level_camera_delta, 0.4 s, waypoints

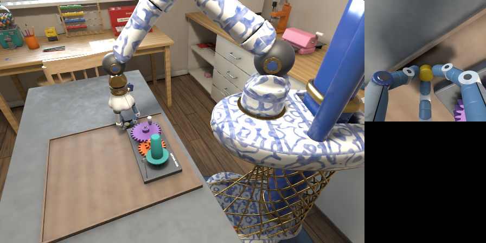R -221 546 658, -1 100 1, 75 2 -66, 19, tips 0 -18 147, 18 10 146, -12 7 146. Base. Camera 570, 0 63 78, 100 0 0

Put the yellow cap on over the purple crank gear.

R507467494500500500484t500519490i477486486m520488486 B500500500
